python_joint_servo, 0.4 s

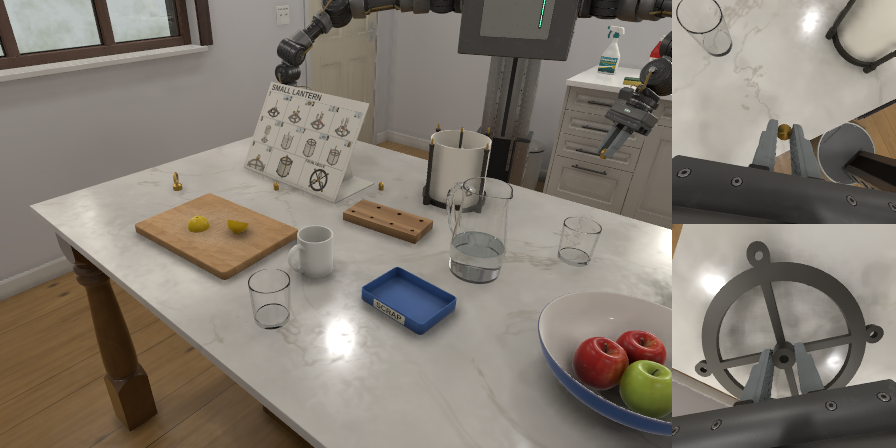R joints 72 76 -116 58 -49 17 137, 331 -754 50, -1 -1 -100, 85 53 -1, 26. L joints 86 62 -102 109 -47 -3 -98, 527 322 187, 30 -37 -88, -78 -62 0, 16. Torso joints 933. Base. Camera 1889 206 622, -79 -38 -48, -44 90 0
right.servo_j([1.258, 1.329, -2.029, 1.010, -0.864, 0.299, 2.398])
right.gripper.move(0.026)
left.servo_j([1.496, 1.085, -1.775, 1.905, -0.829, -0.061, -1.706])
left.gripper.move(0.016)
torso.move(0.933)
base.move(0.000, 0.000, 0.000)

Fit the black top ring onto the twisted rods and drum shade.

right.servo_j([1.539, 1.422, -2.024, 1.440, -1.086, 0.054, 2.376])
right.gripper.move(0.000)
left.servo_j([1.496, 1.087, -1.775, 1.907, -0.829, -0.062, -1.706])
left.gripper.move(0.000)
